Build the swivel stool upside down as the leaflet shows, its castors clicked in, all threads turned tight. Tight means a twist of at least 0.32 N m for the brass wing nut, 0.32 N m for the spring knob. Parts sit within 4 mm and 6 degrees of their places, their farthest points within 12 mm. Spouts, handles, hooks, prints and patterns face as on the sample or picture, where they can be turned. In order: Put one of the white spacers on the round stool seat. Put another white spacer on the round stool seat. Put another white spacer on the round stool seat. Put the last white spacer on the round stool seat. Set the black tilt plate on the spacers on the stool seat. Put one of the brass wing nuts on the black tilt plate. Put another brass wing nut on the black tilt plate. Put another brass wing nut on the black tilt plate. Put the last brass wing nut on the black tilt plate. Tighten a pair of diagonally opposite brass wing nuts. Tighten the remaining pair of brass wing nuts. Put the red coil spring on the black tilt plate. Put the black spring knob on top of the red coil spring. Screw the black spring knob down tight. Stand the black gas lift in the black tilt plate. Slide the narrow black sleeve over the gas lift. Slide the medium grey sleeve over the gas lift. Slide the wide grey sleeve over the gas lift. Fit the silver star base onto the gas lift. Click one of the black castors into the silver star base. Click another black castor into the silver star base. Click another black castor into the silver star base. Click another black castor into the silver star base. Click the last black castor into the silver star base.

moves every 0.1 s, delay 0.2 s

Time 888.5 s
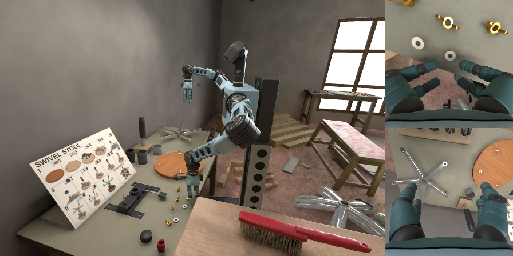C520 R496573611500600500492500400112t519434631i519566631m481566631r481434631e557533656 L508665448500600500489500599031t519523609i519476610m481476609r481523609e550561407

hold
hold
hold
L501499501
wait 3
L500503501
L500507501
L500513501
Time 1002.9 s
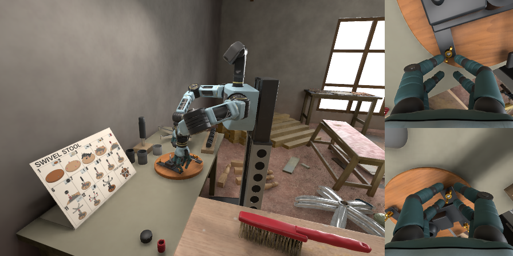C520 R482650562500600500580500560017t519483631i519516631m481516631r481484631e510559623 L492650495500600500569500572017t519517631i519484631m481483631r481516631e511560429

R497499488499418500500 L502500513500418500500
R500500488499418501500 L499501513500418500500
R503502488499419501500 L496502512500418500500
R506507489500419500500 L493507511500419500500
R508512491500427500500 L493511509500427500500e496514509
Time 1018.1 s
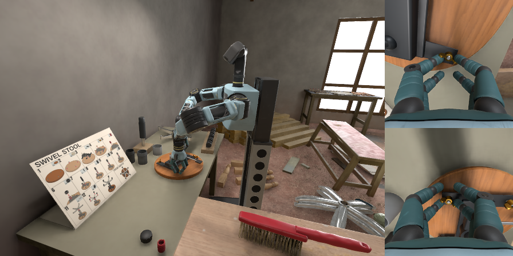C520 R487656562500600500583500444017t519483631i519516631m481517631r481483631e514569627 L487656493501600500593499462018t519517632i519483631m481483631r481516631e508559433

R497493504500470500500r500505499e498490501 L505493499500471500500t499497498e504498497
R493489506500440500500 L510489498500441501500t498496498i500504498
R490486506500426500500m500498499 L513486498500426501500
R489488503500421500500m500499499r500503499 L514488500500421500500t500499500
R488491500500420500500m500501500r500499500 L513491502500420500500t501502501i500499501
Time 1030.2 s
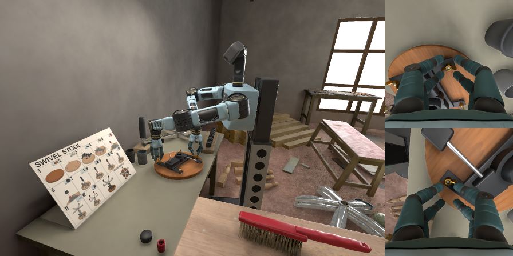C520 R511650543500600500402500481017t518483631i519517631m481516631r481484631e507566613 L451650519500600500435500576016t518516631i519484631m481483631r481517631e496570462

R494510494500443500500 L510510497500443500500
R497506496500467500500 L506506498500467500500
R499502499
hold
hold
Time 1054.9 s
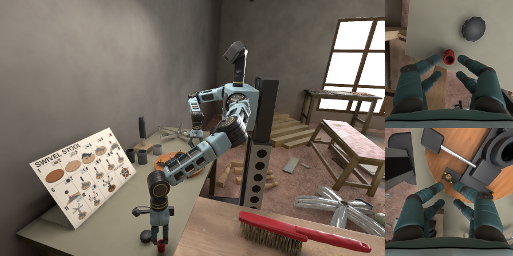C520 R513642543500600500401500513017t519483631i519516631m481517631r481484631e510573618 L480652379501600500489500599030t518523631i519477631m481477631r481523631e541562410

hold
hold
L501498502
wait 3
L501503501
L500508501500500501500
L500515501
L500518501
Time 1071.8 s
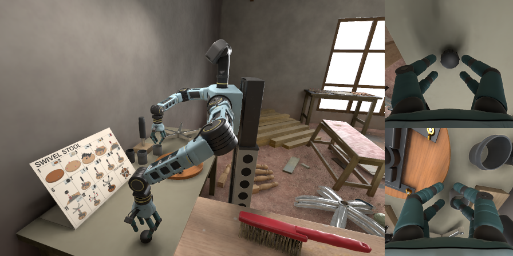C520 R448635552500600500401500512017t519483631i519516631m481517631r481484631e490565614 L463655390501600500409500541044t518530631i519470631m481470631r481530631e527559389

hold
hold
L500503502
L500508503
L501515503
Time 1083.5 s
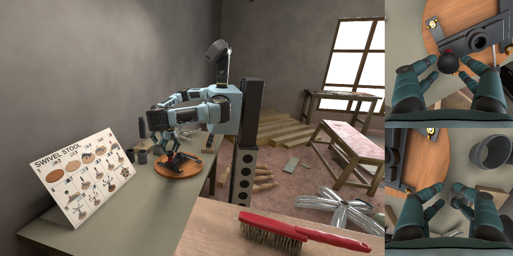C520 R448635552500600500401500512017t519483631i519516631m481517631r481484631e490565614 L473633512500600500580500561041t518528631i519471631m481471631r481528631e472561437

L500500500500422500500
L500500500500422500500
L500500500500423500500
L501500500499423500500e501508500
L501499500499423500500
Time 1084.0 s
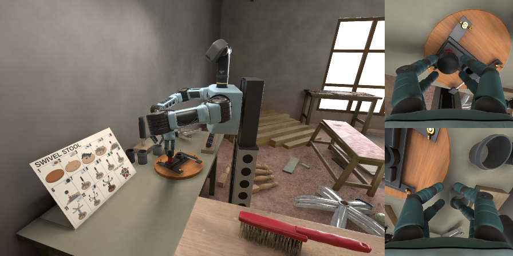C520 R448635552500600500401500512017t519483631i519516631m481517631r481484631e490565614 L473633512500600500485500599041t518528631i519471631m481471631r481528631e472564437

L501500500500422500500
L500501500500422500500
L500503499500422500500
L501506499500423500500e503513500
L501509499500423500500e503512500
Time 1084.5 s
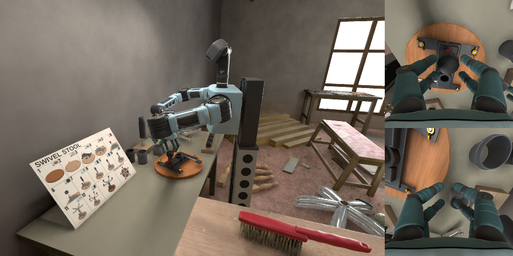C520 R448635552500600500401500512017t519483631i519516631m481517631r481484631e490565614 L473633512500600500406500535041t518528631i519471631m481471631r481528631e473568436

L501510499500423500500
L501509499500435500500t500495500i500504501m500504501r500494500
L500505499500458500500
L500502499500479500500t500495500i500505500m500504500r500494500
Lt500495500i500506500m500505500r500494500
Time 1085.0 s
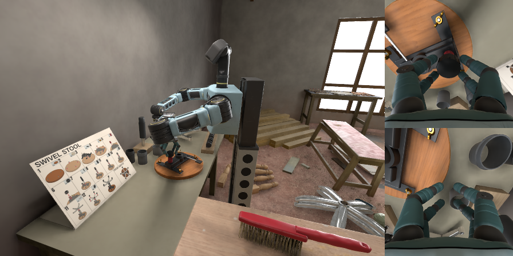C520 R448635552500600500401500512017t519483631i519516631m481517631r481484631e490565614 L473637512500600500420500440037t518526631i519473631m481473631r481526631e474573436

L501500500t500495500i500506500m500505500r500494500
Lt500497500i500501500m500505500r500494500
Lt500499500i500502500m500501500r500498500
Lt500489496i500517494m500515495r500484494
Lt500479491i500531486m500529487r500470485
Lt500476489i500535482m500533483r500466481
L501499500500513500500t500481492i500529487m500526488r500473486
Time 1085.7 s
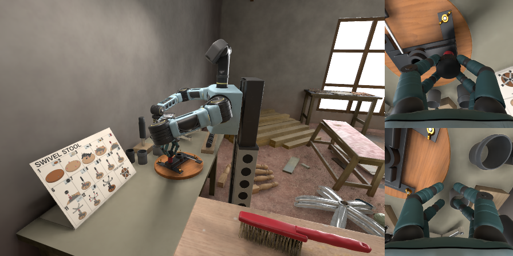C520 R448636552500600500401500512017t519483631i519516631m481517631r481484631e490565614 L472637512500600500427500432027t518521631i519478631m481479631r481519632e475574436

L502499500500535500500t499479491i500532484m500528486r500471485
L502499500500557500500t499477489i500536481m500531483r500469482
L502499500500570500500t499475488i500539478m500534481r500466479
L502499500500575500500
L502499500500577501500i500538478
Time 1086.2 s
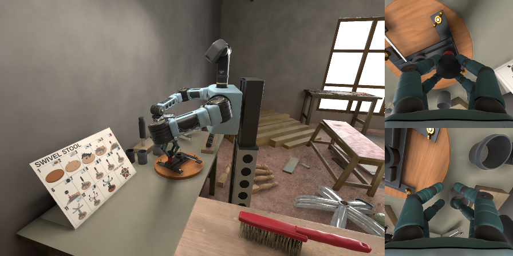C520 R448636552500600500401500512017t519483631i519516631m481517631r481484631e490565614 L472637512501600500411500455024t519519630i519479631m481482630r481516630e474573436

L501499499500577501500
L501499499501578501500e496485503
L501499499500578500500
L501499499500578500500
L500499499500577500500
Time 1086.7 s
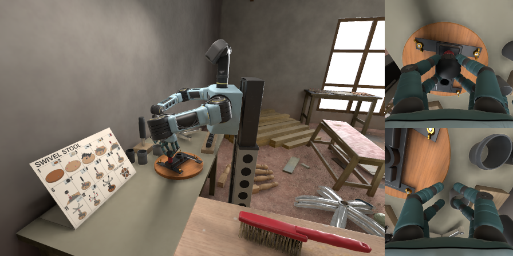C520 R448635552500600500401500512017t519483631i519516631m481517631r481484631e490565614 L473637512500600499416500554024t520519630i519479631m481483630r481515630e473569437

L500499499501577500500
L500499499501577500500
L500499499501578500500i501538478r501467480
L500499500501578500500
L500499500500578500500
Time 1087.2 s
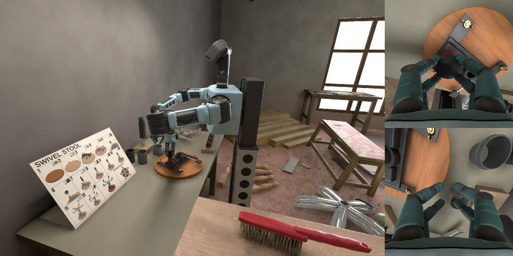C520 R448635552500600500401500512017t519483631i519516631m481517631r481484631e490565614 L473638512500600499507501600024t520519630i519479631m481483630r481515630e472565438

L500499500500578500500
L500499500500578500500e498488504
L500499501500578499500
L500499501500577499500
L500499501500577499500i501538478m501532481r501467481
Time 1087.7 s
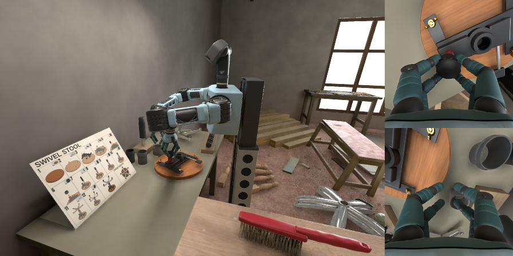C520 R448636552500600500401500512017t519483631i519516631m481517631r481484631e490565614 L473638511499600500591501542024t520519630i519479631m481483630r481515630e471561438

L500499501500577500500
L501499501500578500500
L501499501500578500500i501538478m501532482r501467481
L501499501500565500500t499487495i501521492m501517493r501482492
L502499501500543500500t500501500i500501500m500501500r500501500
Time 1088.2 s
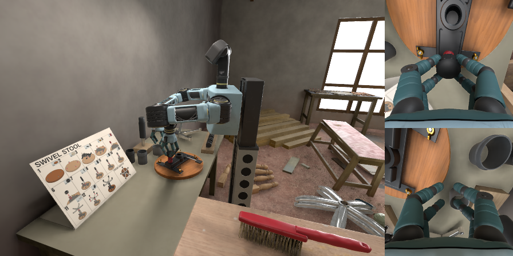C520 R448636552500600500401500512017t519483631i519516631m481517631r481484631e490566614 L473638511500600500581500442024t520519630i519479631m481483630r481515630e471558439

L502499501t500502500i500498500m500498500r500502500
Lt500504500i500496500m500497500r500503500
Lt499507500i500493500m500492500r500509500
Lt499508500i500493500m500491500r500511500
Lt499505500i500497500r500511500
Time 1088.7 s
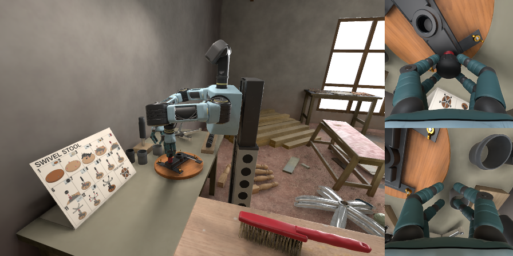C520 R448636552500600500401500512017t519483631i519516631m481517631r481484631e490565614 L472638511500600500535500406030t520522630i519476631m481479631r481519631e471557439

Lm500497500r500505500
L501498500500487500500i500501500r500501500
L501494500500464500500r500499500e500497500
L501490500500443500500
L501488500500430500500
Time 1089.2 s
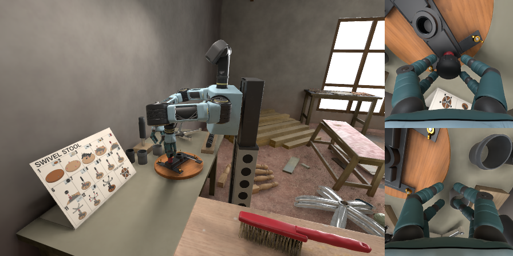C520 R448636552500600500401500512017t519483631i519516631m481517631r481484631e490566614 L473637511500600500537500407042t519529631i519471631m481471631r481530631e471557439

L502490499500425500500t500500501
L502493499500423500500
L501496500500423500500
L501498500500423500500
L501499501500423500500e500504500
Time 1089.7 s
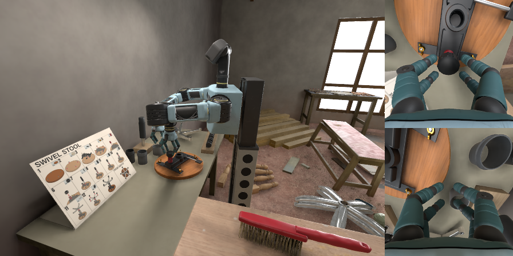C520 R448636552500600500401500512017t519483631i519516631m481517631r481484631e490565614 L473634511500600500595500470042t519529631i519471631m481471631r481529631e471556438

L501500501500422500500
L501500500500422500500
L501500500500422500500
L501500500500423500500
L501499500500423500500
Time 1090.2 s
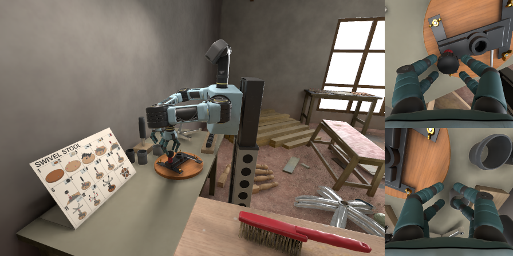C520 R448636552500600500401500512017t519483631i519516631m481517631r481484631e490565614 L473634512500600500573500569042t519529631i519471631m481471631r481529631e471559438

L500499500500423501500
L500500500499422500500
L500500500500422500500e501507500
L500500500500422500500
L500500499500423500500
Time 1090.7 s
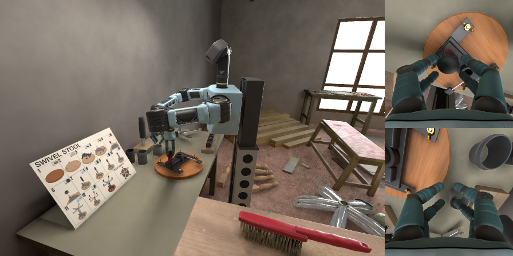C520 R448635552500600500401500512017t519483631i519516631m481517631r481484631e490565614 L473633512500600500475500597042t519529631i519471631m481471631r481529631e472562437

L500501499500423500500
L501503499500423500500
L501506499499422500500
L501508500500422500500e502511500
L501510499500422500500
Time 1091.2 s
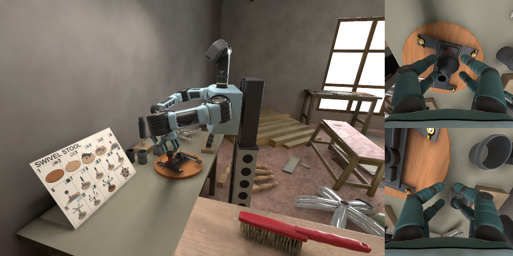C520 R448636552500600500401500512017t519483631i519516631m481517631r481484631e490565614 L472634512500600500403500526042t519529631i519471631m481471631r481529631e472566436

L501509499500435500500t500494500i500505500m500504501r500496501
L501506499500458500500
Lt500494500i500505500m500505500r500495500
Lt500494500i500505500m500506500r500494500
Lt500494500i500505500m500506500r500494500
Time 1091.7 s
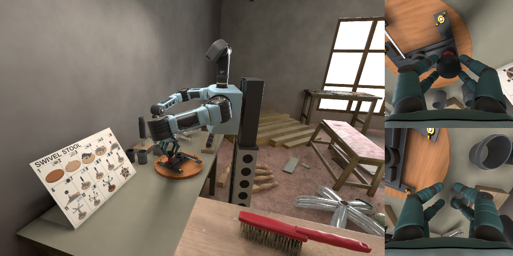C520 R448635552500600500401500512017t519483631i519516631m481517631r481484631e490565614 L472637512500600500423500436034t519525631i519474631m481474631r481527631e473570436

Lt500497500i500505500m500505500r500494500
Lt500500499i500500499m500501500r500494500
Lt500493497i500508497m500508497r500492497
Lt500483493i500524490m500523490r500478490
Lt500479491i500530487m500530486r500472486
Lt499481492m500528487
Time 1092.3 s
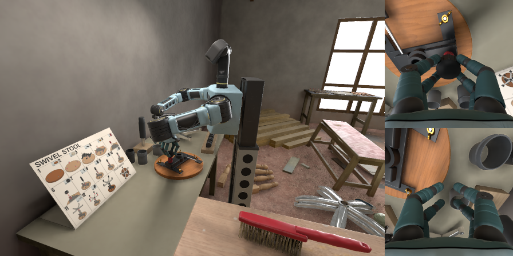C520 R448636552500600500401500512017t519483631i519516631m481517631r481484631e490565614 L472638511500600500427500432026t519520631i519478631m481479631r481520632e474571436

Lt499479491i500531485m500531485r500471485
Lt499477490i500534482m500533482r500468482
Lt499482493i500527488m500527488r500475488
hold
Lt499480491i500530485m500530485r500471485
Lt499482493i500527488m500527488r500475488
hold
L500498500
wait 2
L500498500500523500500t499481492i500529486m500529486r500473487
L501498501500547500500t499478491i500532484m500532483r500470484
L501498501500566500500t499476489i500536480m500535480r500466481
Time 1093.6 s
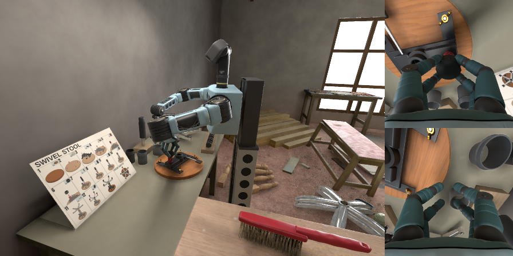C520 R448635552500600500401500512017t519483631i519516631m481517631r481484631e490565614 L472638512500600500426500432021t519518630i519480631m481481631r481518630e474571436

L501498501500574501500t499475488i500537478m500536478r500465479
L501498501500577501500
L501498501500578501500e496486504
L501498501500578500500
L501498501500578500500
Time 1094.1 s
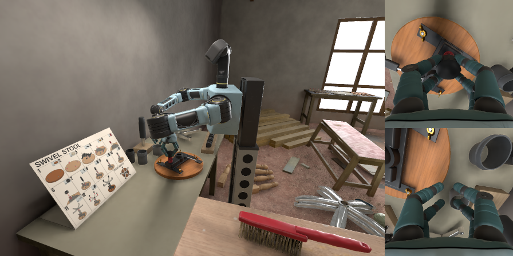C520 R448636552500600500401500512017t519483631i519516631m481517631r481484631e490565614 L473638512500600500401500515020t520517630i519480630m481482630r481517630e473568437

L501498500500577500500
L501498500500577500500
L501498500501577500500
L501498500501578500500
L501498500501578500500e498487503
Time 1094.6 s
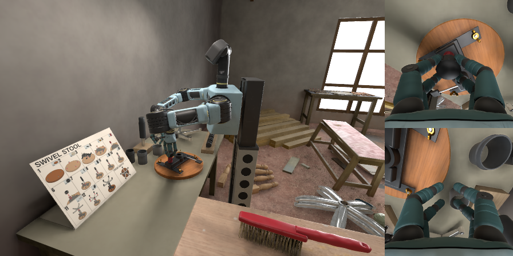C520 R448635552500600500401500512017t519483631i519516631m481517631r481484631e490565614 L473638512500600499465501594020t520517630i519480630m481482630r481517630e472564438

L501498500500578500500
L501498500500578500500
L501498500500578500500
L501498500501578500500
L501498500501577500500
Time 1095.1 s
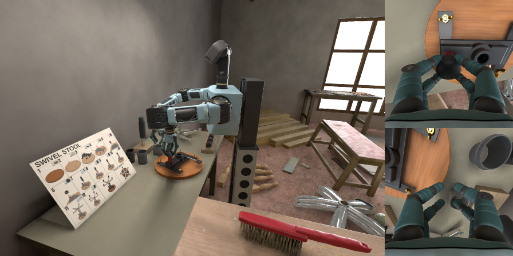C520 R448636552500600500401500512017t519483631i519516631m481517631r481484631e490566614 L473638512500600500565500576020t520517630i519481630m481482630r481517630e471560439

L501498500500577500500
L501498500500577500500
L501498500500578500500e499491503
L500498500500578500500
L500498500500578500500
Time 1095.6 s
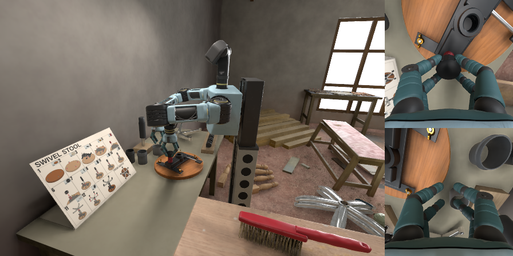C520 R448636552500600500401500512017t519483631i519516631m481517631r481484631e490566614 L473638511500600500598500480020t520517630i519481630m481482630r481517630e471557439

L500498500500574500500t499482493i501529486m501529486r501473486
L501498500500554500500t499494498i500511497m500510497r500490497
L501498500500531500500t500501500i500499500m500499500r500501500
L501498500t500503500i500497500m500497500r500503500
Lt500504500i500496500m500495500r500504500
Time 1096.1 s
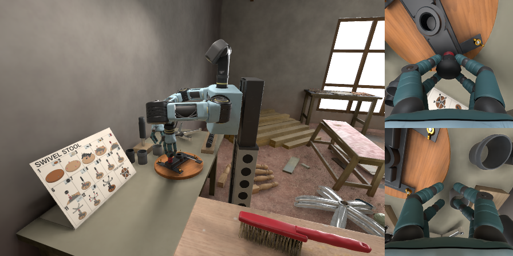C520 R448636552500600500401500512017t519483631i519516631m481517631r481484631e490565614 L473638511500600501541501409022t520518631i519480631m481481631r481518631e471555440

Lt499509500i500492500m500491500r500509500
Lt499510500i500492500m500491500r500509500
Lt499506500i500496500m500495500r500506500
Lt499501500m500499500r500502500
Li500501500
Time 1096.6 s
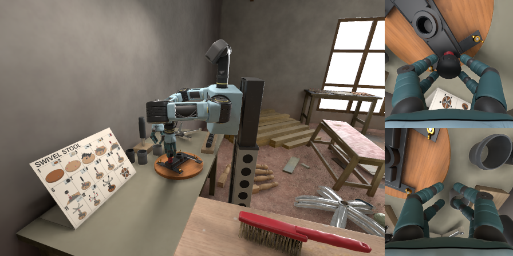C520 R448636552500600500401500512017t519483631i519516631m481517631r481484631e490565614 L473637511500600500535500406041t519529631i519471631m481472631r481528631e471554440

L501499500500496500500
L501496500500477500500
L501492500500454500500
L502489500500436500500
L502488499500427500500e501497497
L502491499500424500500
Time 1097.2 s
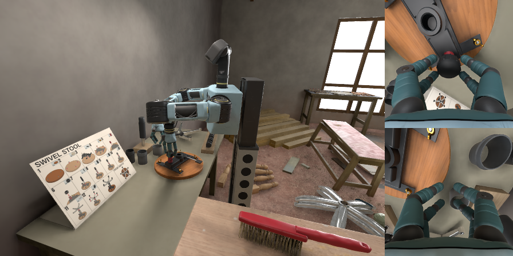C520 R448636552500600500401500512017t519483631i519516631m481517631r481484631e490565614 L473637512500600500553500415041t518529631i519471631m481471631r481529631e471554440

L501494500500423500500
L501498500500422500500
L501499500500422500500
L501500500500422500500
L501499501500422500500e500506501
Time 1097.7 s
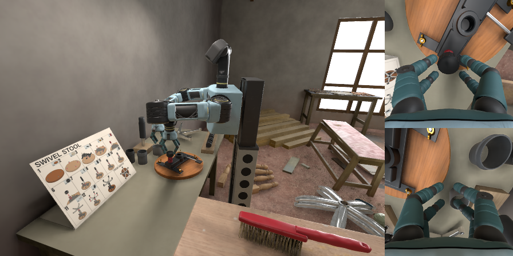C520 R448636552500600500401500512017t519483631i519516631m481517631r481484631e490565614 L473634512500600500600500501041t518529631i519471631m481471631r481529631e471555439

L501500501500423500500
L501499500500423500500
L501500500500423500500
L500500500500422500500e500504501
L500500500500422500500
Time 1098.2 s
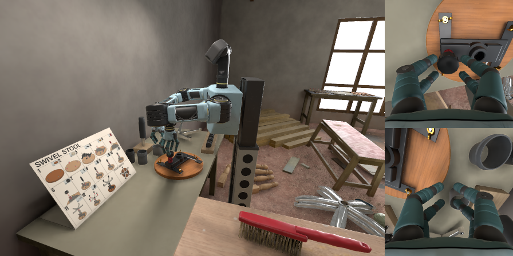C520 R448636552500600500401500512017t519483631i519516631m481517631r481484631e490565614 L473634512500600500548500588041t518529631i519471631m481471631r481529631e471557438

L500499500499422500500
L500499500499423500500
L500500500499423500500
L500501500500423501500
L501502499500422500500
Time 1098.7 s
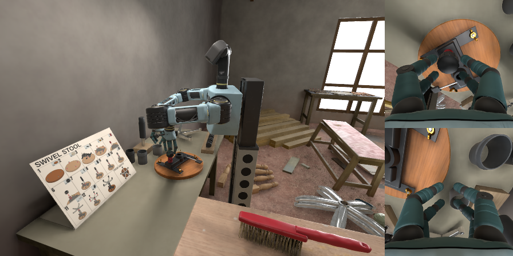C520 R448636552500600500401500512017t519483631i519516631m481517631r481484631e490566614 L473633512500600500446500584041t518529631i519471631m481471631r481529631e471559438

L501504499500422500500
L501507499500422500500
L500509499500423500500
L501510499500427500500t500496500i500505500m500505500r500495500
L501507499500446500500
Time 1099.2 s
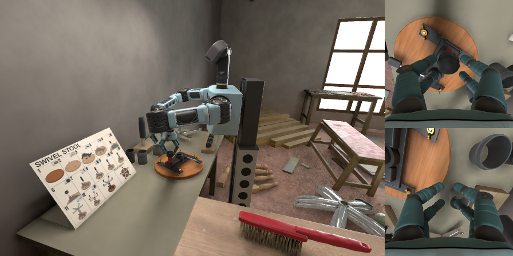C520 R448635552500600500401500512017t519483631i519516631m481517631r481484631e490566614 L472635512500600500400500494041t518529631i519471631m481471631r481529631e472564437

L501504499500469500500t500496500i500505500m500505500r500495500
Lt500496500i500505500m500505500r500495500
Lt500496500i500505500m500505500r500495500
Lt500496500i500500501m500505500r500495500
Lt500501500i500499500m500500499r500495500
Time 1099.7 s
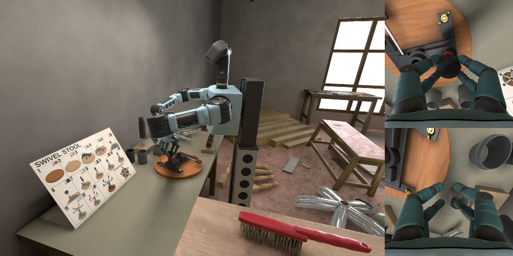C520 R448635552500600500401500512017t519483631i519516631m481517631r481484631e490566614 L472637512500600500426500432031t518524631i519477631m481477631r481523631e472568437

Lm500499500r500498500
L501500500t500490497i500517494m500516495r500486495
Lt500482493i500529488m500528488r500475488
Lt500481493i500530487m500529487r500473487
hold
Lt500481492i500531484m500529485r500470484
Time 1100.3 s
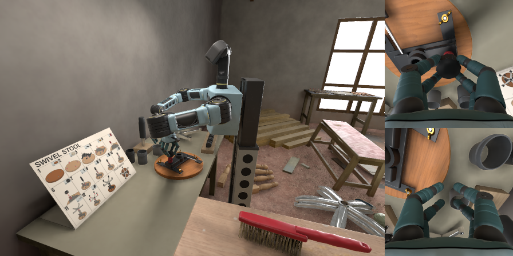C520 R448636552500600500401500512017t519483631i519516631m481517631r481484631e490566614 L472638512500600500427500432025t519521630i519479631m481481631r481518631e472568437

Lt500479491i500533483m500531483r500468482
Li500534482m500532483r500467482
Lm500532482r500467481
Lt499479491i500535481m500533482r500466480
L501499500500512500500t499474488i500541474m500539475r500460473e499494502
L501499500500535500500t499473486i500543471m500541472r500458470
L501499500500556500500t498472486i500544470m500542471r500457469
L501499500500570501500
L501499500500575501500
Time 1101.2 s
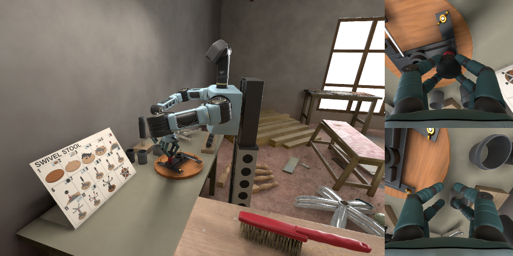C520 R448635552500600500401500512017t519483631i519516631m481517631r481484631e490565614 L472638512501600500419501441021t520518629i519480630m481483630r481517630e472567437

L501499500500577501500
L501499500500578500500
L501499500500578500500e498489503
L501499500500578500500r501458470
L501499500500577500500
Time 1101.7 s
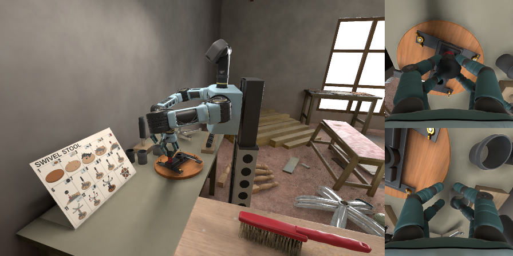C520 R448635552500600500401500512017t519483631i519516631m481517631r481484631e490565614 L473638512500600500407500536021t520518629i519481630m481483630r481517630e472563438

L501499500500578500500
L501499500501578500500
L501499500501578500500
L501499500501577500500e499491501
L501499500500577500500
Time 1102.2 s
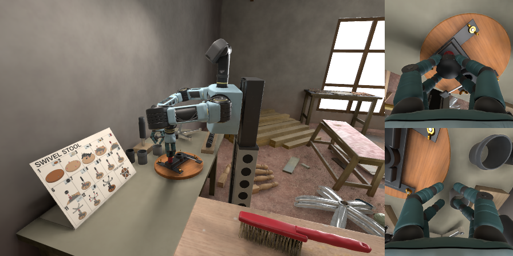C520 R448635552500600500401500512017t519483631i519516631m481517631r481484631e490565614 L473638512500600499486501599021t520518629i519481630m481483630r481517630e471560439

L501499500500577500500
L501499500500578500500
L501499500501578500500i501544469m501542470r501458470
L501499500501578500500e499493501
L501499500500578500500
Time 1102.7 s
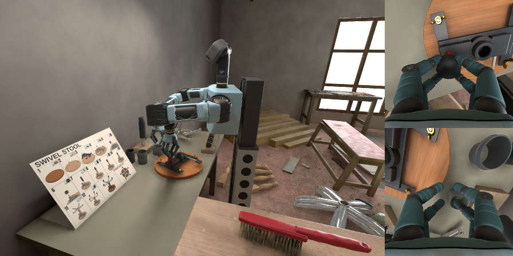C520 R448636552500600500401500512017t519483631i519516631m481517631r481484631e490565614 L473638511500600500579500561021t520518629i519481630m481483630r481517630e471557440

L501499500500578500500
L501499501500578500500
L501499500500578499500t498473486i501544470m501542470r501458470
L501499500500577500500i501544469m501542470r501458470
L501499500500565500500t499485494i501525488m501524488r501476488
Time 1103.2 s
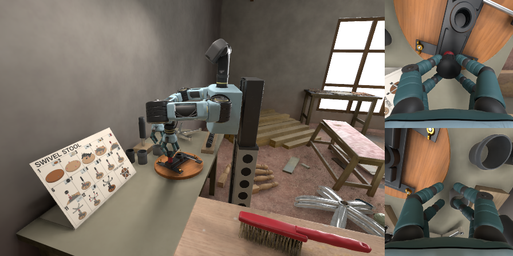C520 R448636552500600500401500512017t519483631i519516631m481517631r481484631e490565614 L473638511500600500592500460021t520518629i519481630m481483630r481517630e470554440

L501499500500542500500t501500500i500499500m500501500r500501500
Lt500502500i500498500m500498500r500502500
Lt500504500i500496500m500496500r500504500
Lt499507500i500494500m500492500r500508500
Lt499509501i500493500m500490500r500509500
